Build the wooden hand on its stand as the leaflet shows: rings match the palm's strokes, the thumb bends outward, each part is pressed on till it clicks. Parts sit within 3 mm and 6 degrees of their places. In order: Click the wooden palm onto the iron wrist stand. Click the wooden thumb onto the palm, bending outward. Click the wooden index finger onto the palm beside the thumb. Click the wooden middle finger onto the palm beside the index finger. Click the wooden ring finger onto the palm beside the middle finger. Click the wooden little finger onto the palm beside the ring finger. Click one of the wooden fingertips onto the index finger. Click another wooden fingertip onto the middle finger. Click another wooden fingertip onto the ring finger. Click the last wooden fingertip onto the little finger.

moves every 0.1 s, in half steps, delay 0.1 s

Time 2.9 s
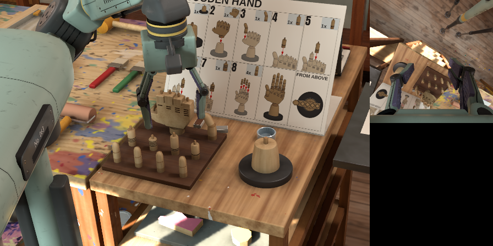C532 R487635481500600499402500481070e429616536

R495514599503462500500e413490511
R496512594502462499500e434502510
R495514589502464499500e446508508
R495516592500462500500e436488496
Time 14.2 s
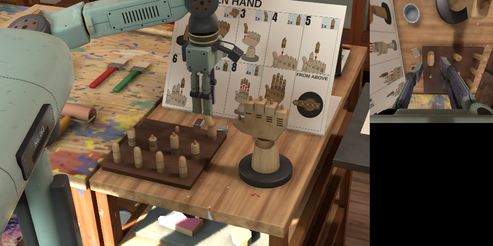C532 R502673550500600499460499408038e413628543

hold
hold
hold
R500516500
R500536500
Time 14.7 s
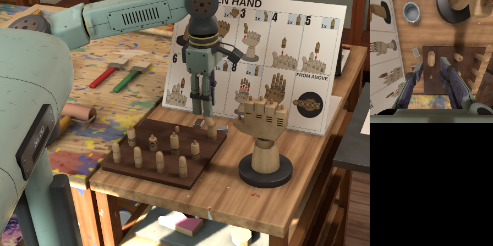C532 R502673550500600500460500408038e413629544

R500558500
R500568500
R500558500
R500536500502502499500
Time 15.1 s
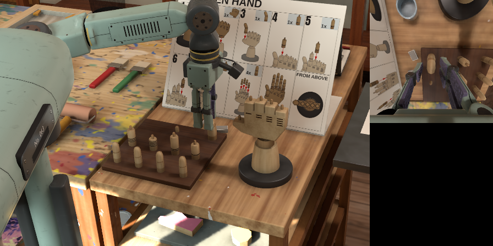C532 R502685550500600500460500408038e412635545

R500518500
hold
hold
R500500500500500500462
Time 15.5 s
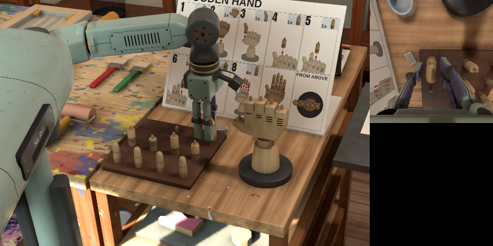C532 R502689550500600500459500409038e412636545

hold
hold
hold
hold
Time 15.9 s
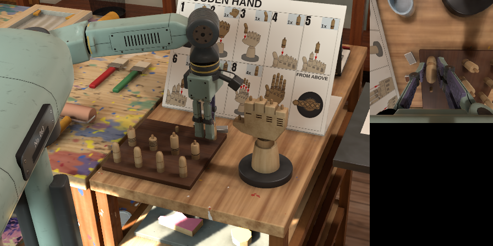C532 R502689550500600500459500409023e412636545

hold
hold
hold
hold
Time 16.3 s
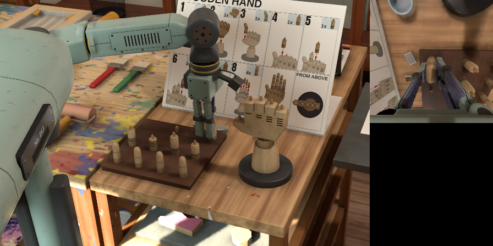C532 R502689550500600500459500409020e412636545

hold
R500484500
R500464500
R504436492
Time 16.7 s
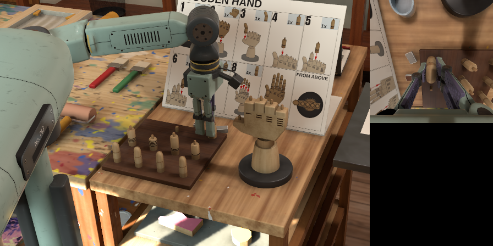C532 R502685550500600500459500409020e412634545

R511416482
R521410464
R530414450
R539422435498502501500
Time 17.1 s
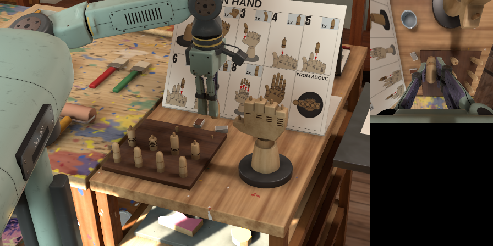C532 R506667544500600500459501409020e417625542

R543434427
R543452427
R537468437
R526490455
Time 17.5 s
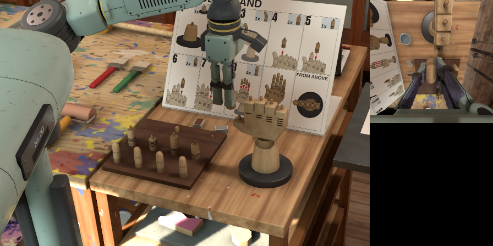C532 R514656529500600500458500409020e427618538

R516506475
R507510490
hold
hold
